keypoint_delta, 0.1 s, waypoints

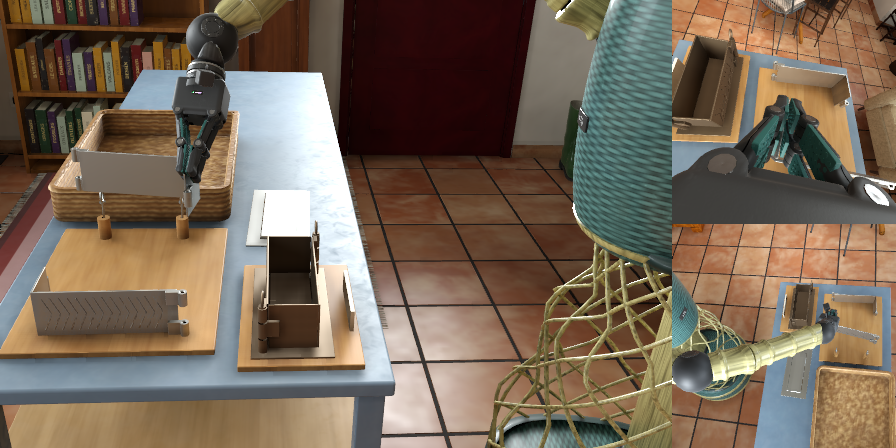R -214 440 1043, -8 73 -68, -99 0 11, 3. Camera 1459, 2 45 89, 100 -4 0

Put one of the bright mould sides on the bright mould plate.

R563488520443499510455499521
